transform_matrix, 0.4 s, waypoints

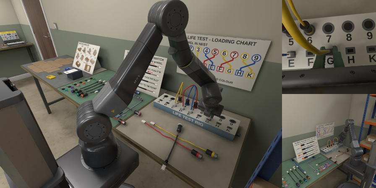R 594 -277 78, 52 3 -85, 1 -100 -3, 16. Base. Camera -144 -414 605, 65 56 -51, 65 -76 -2
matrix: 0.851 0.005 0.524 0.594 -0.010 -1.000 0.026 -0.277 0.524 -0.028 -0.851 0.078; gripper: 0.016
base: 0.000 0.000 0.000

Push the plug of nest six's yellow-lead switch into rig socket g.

matrix: 0.852 0.005 0.524 0.595 -0.010 -1.000 0.026 -0.277 0.524 -0.028 -0.851 0.068; gripper: 0.000
